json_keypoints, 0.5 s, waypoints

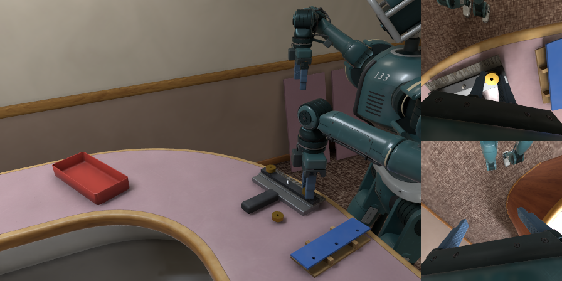R 304 -178 177, 0 0 -100, 0 100 0, 110. L 356 299 45, 0 0 -100, -2 100 0, 27. Base. Camera 541 1084 590, 6 -89 -45, -100 -5 -5
{"right": {"points": [303.8, -178.1, 297.2, 303.8, -243.0, 177.1, 303.9, -113.0, 177.2]}, "left": {"points": [355.2, 298.9, 165.1, 355.3, 322.4, 45.0, 356.1, 275.0, 45.1]}, "base": [0.0, 0.0, 0.000]}

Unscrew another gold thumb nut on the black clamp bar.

{"right": {"points": [304.4, -178.0, 297.1, 304.3, -242.9, 177.1, 304.4, -112.9, 177.2]}, "left": {"points": [355.2, 298.9, 165.1, 351.0, 317.0, 45.1, 360.3, 280.6, 45.1]}, "base": [-0.1, 0.1, 0.000]}
